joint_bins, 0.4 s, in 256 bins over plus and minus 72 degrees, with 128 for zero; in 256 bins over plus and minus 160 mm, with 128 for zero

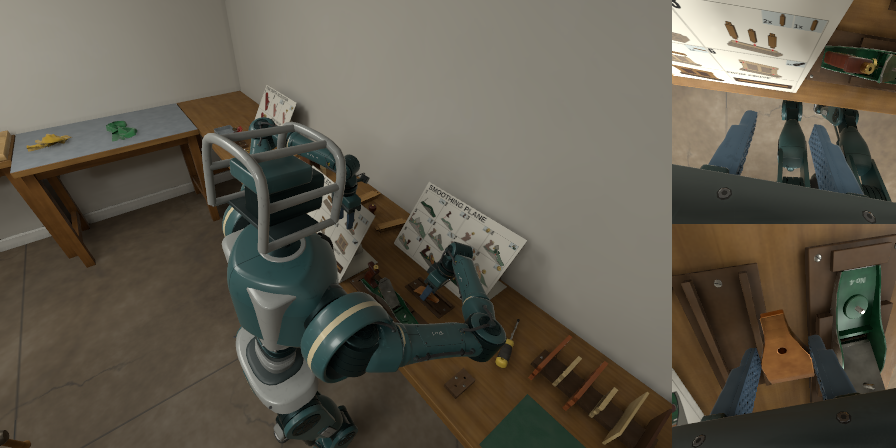R joints 73 25 -84 75 -89 84 -47, 495 -93 928, -19 18 -97, -98 -11 18, 45. L joints 130 52 -118 126 -68 82 61, 349 200 1122, 0 1 -100, -10 -100 -1, 50. Torso joints 469. Base. Camera -166 -477 1826, 44 62 -65, 82 -57 0

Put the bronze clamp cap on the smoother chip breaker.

127 137 128 145 128 118 207 82 128 128 128 128 128 128 128 116 128 128 128 128
